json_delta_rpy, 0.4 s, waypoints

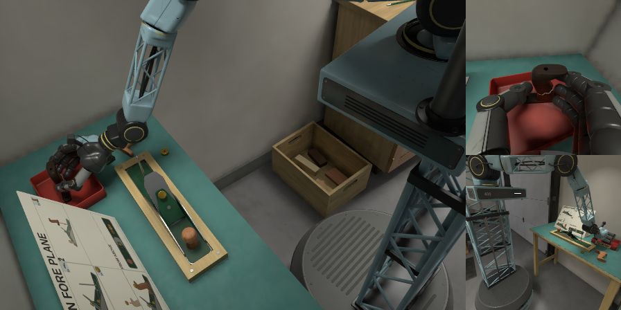R 721 694 67, 38 81 -46, 92 -40 5, 43, tips 0 -33 176, 30 28 177, 0 32 178, -30 31 178. Base. Camera -190 749 923, 53 -41 -75, -68 -73 -8

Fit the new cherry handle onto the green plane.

{"arm": {"position": {"x": -7.3, "y": -16.3, "z": 9.7}, "grip": 0.33, "thumb": {"thumb_x": 0.0, "thumb_y": -5.7, "thumb_z": 0.0}, "index": {"index_x": 0.0, "index_y": 8.8, "index_z": 0.7}, "middle": {"middle_x": 0.0, "middle_y": 4.8, "middle_z": 0.3}, "ring": {"ring_x": 0.0, "ring_y": 5.9, "ring_z": 0.0}}}
